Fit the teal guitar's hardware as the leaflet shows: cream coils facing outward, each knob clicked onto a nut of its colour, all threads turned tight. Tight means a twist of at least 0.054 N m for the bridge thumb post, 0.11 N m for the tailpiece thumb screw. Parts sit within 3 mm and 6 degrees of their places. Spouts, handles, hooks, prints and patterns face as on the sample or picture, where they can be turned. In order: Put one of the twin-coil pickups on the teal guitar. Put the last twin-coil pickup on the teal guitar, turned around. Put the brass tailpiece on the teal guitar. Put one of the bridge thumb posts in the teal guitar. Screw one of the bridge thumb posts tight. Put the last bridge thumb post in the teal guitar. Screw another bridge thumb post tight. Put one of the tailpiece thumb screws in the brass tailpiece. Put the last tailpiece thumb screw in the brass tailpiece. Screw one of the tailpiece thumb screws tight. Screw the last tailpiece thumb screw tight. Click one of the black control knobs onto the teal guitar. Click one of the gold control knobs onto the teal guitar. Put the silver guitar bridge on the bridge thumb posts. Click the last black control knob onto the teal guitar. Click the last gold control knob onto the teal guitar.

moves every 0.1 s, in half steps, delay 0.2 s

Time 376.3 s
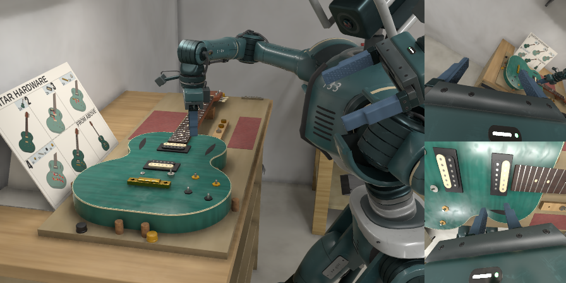C524 R486626552501600500484500599038e528580614 L540555411411546509496475597110e608593370

R532510600501462498500
R531514601500462500500
R531518601500462500500
R532524600502462501500
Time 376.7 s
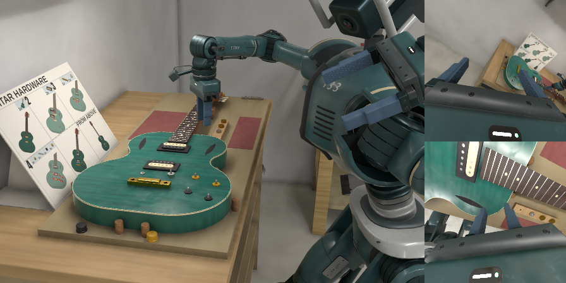C524 R493627574502600500457501590038e547582626 L540555411411546509496475597110e608593370

R531530597502464501500
R529538589500466500500
R521542568501474498500
R512542544503484499500
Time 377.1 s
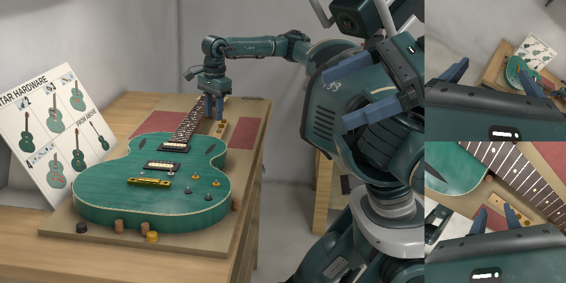C524 R501632596501600500434501575038e567583631 L540555411411546509496475597110e608593370

R506532520502492501500
R503520508500496500500
hold
R500504500
